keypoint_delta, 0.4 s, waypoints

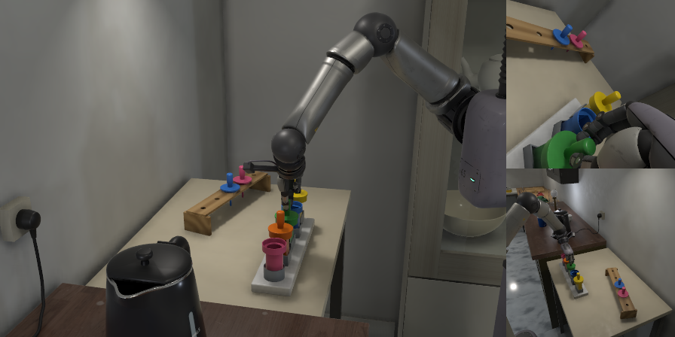R 67 523 1185, -1 100 2, 16 -2 99, 10, tips 12 27 104, 20 50 105, 5 50 105, -8 35 47. Base. Camera 658, -1 34 94, 100 2 0

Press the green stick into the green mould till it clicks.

R500503500503500510500501489t501505499i500496499m500498499r500501500 B500500500
